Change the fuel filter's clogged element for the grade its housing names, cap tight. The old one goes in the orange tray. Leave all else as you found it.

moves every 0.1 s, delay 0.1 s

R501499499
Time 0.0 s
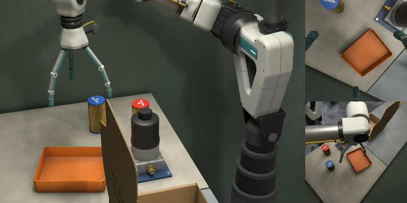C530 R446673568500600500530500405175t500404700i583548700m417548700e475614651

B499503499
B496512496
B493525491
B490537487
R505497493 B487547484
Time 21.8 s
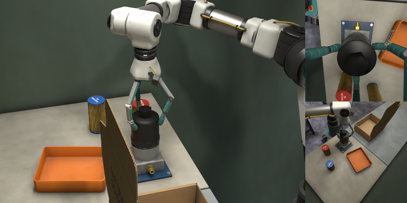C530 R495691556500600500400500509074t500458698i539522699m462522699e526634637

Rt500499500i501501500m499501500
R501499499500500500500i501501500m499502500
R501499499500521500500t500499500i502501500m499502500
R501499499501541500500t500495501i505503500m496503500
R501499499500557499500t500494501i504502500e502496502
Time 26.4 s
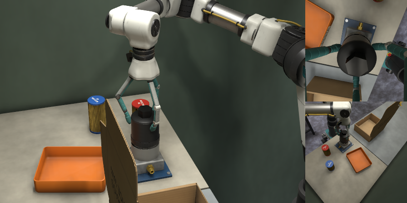C530 R495691555501600500599499510074t500459698i538522699m462522699e527628637

R503498499500427501500
R502498500500427501500
R502498500500427500500
R502498500500427500500e500506502
R501498500500427500500
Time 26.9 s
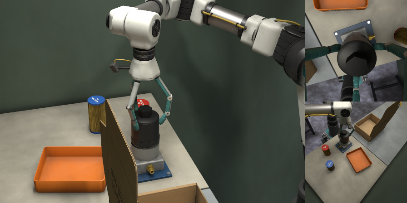C530 R495691555500600500545500589074t500459698i538522699m462522699e527630637

R501498500499427500500
R501498500499427500500
R501498501499427500500e501506503
R500497500500427500500
R500496500500427500500t500545487i441467476m560468475
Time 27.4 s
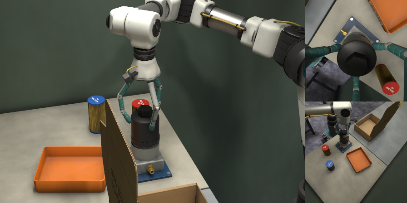C530 R495691555500600500448500586074t500459698i538522699m462522699e526632637

R500496500500427500500
R500495500499429500500e501503502
R500494500499440500500
R500494499500455500500
R500494499500472500500
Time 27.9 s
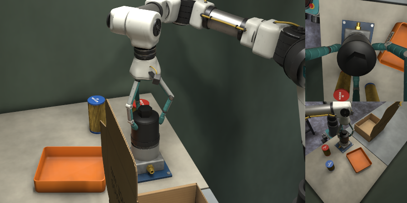C530 R495691556500600500400500506074t500458698i538522699m462522699e526634637

hold
hold
hold
hold
hold
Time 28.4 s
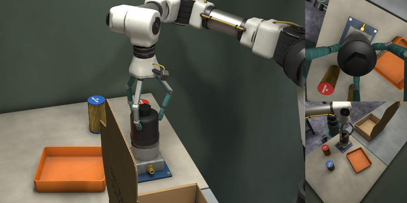C530 R495690556500600500402500481074t500459698i538523699m462523699e526634637

R501492499t500540489i445470479m555470479
R501484499t500538490i448472481m552472481
R501472499t500536491i450473482m550473482
R502461499t500534492i452474484m548474484
R501451499t500532493i452476485m548476485e503471496
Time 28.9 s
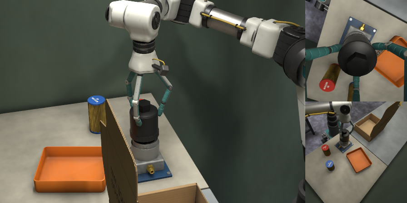C530 R495685556500600500402500481073t500460698i539522699m461522699e526632636

R498448500t500530493i452478485m548478485e505468496
R487459506i452479485m548479485e506471497
R472475512t500528494i452480485e506478499
R456493519500502500500e503489499
R445505524500505500500t500527494i452481485m548480485e499499498
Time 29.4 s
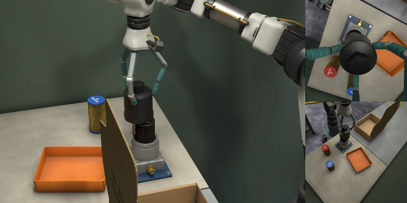C530 R489670558501600500402500481073t500462698i540522699m461522699e527621634

R440512527500509501500e495505495
R438515528501512501500i452482486m548481486
R437517528501514501500
R437519527501516501500t500525495
R437520527500516501500
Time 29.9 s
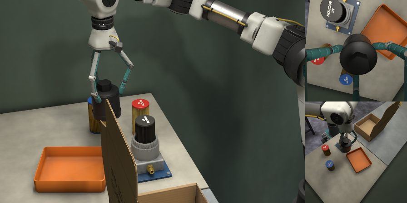C530 R465675569501600500400501495073t500462698i540523699m460523699e525622632

R438520527500517501500
R440524527500517501500t500524495i452482486m549481485
R443529526501516502500t500523495
R450539522501514502500
R459549518501511502500m549482485
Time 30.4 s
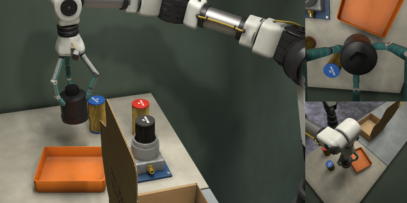C530 R437687581501600499402501520073t500463698i540523699m460523699e517628619

R473558512501507501500
R486562506501504501500t500522496i451483486
R495555502
R500544500
R502531499
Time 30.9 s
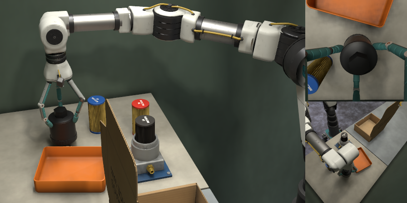C530 R430709584501600500404501526073t500463698i539524699m460524699e514638614

R502521499t500520496i451483485m550482485
R502511499
hold
hold
hold
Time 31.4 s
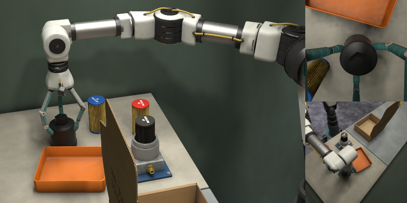C530 R430714584499600500404499526074t500463698i539524699m460524699e514641615

Rt500510499i474491496m526491496
R501507500t500499500i500500501m500500501
Ri501500500m499500500
Rt500499500i501501500m499501500
Rt500499500i501501500m499501500
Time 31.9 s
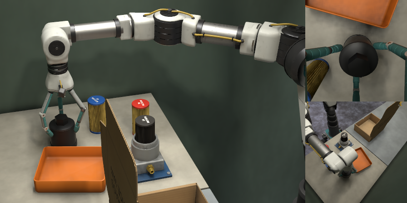C530 R430716584500600500404500526078t500460698i541525699m458524700e514642615

R503496499t500498500i501501500m498501500
R502491499t500487501i507504500m494504500
R502483499t500486501i508504500m494504500
R502467499i505502500m497502500
R503454498i500499500m500499500
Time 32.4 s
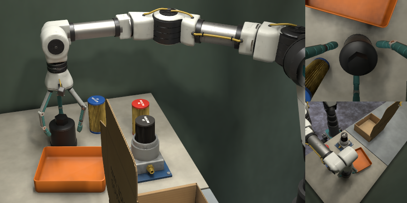C530 R430713584500600500404500526098t500447699i549529699m452528700e514641615

R508449496i498498500
R517452492i498499500
R532460486
R545467480t500503500i498499500m502499500
R556473476t500505500i496497500m504498500
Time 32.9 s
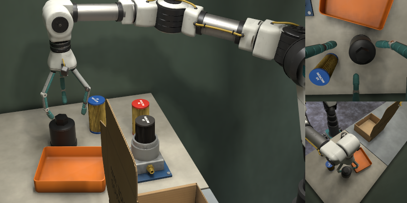C530 R438695581500600500404500526096t500446699i547527699m453527700e517632621

R561476474t500505500i496497500m504498500
R564479473t500504500i496497500m504498500
R564480472t500505500i494497500m506497500
R565481471t500514499i483491498m517490498
R565482472t500500501i500501500m500499500
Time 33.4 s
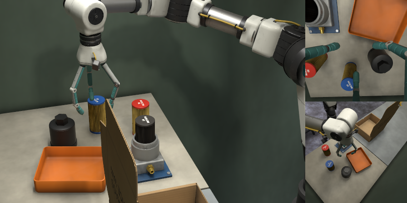C530 R459687571499600500404499526079t500454699i539523699m460523699e523629631

R565482472m495503500
R564483472i508505501e509492511
R562487473e507493508
R558492475t500499499e505493505
R545499480
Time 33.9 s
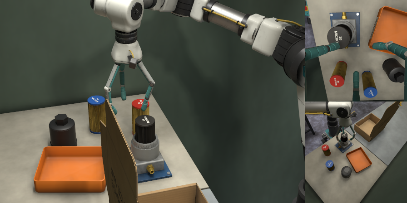C530 R485681560499600500404499526082t500453700i541524699m459524699e527626636

R531504487
R517506492
R508504496
hold
hold
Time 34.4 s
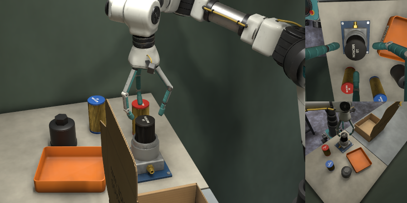C530 R494682556500600500404500526082t500452699i541524699m459524699e527625636

hold
hold
R501505499t500505500i496497500m504497500
R501512499
R501523499t500501500i498499500m502499500
R501530500t500508499i490494498m510495499
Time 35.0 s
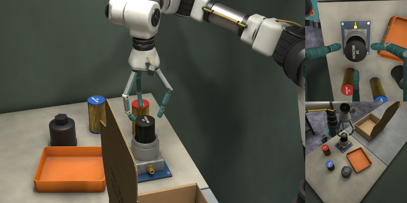C530 R494686556500600500404500526074t500456699i537522700m462521699e527627636

R501528500t500501500i499500500m501500500
R501520499
R502512499
R501506499t500503500i497498500m503498500
R501503499t500505500
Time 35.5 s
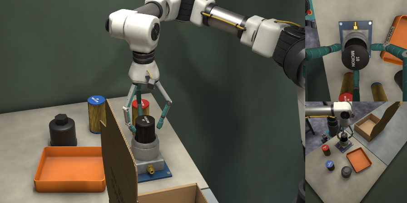C530 R495694556500600500404500526071t500458699i536521699m464521699e527631637

R501502499i496497500
Rt500504500i496497500m504498500
Rt500504500i496497500m504498500
Rt500504500i496498500m504498500
Rt500499500i496498500m504498500
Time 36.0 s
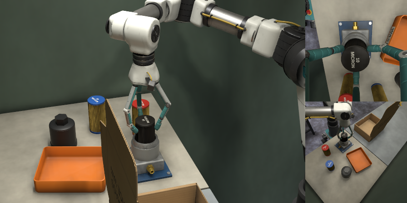C530 R494695556500600500404500526056t500465699i529516699m470517699e527631637

Rt500499500i499500500m504498500
Rt500506499i493496498m506496499
Rt500518496i480488494m519489494
Rt500527493i468481489m531482489
Rt500528492i466480487m534480487
hold
R501496499m533479487
R501492499
R501487499
R502481499
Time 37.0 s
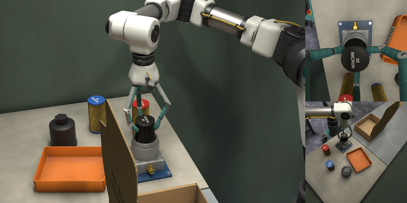C530 R494695556500600500404500526050t500467698i525516699m474517699e527631637

R502475499
R502469499
R502459499e503483499
R503451499e502480497
R502450499e503479497
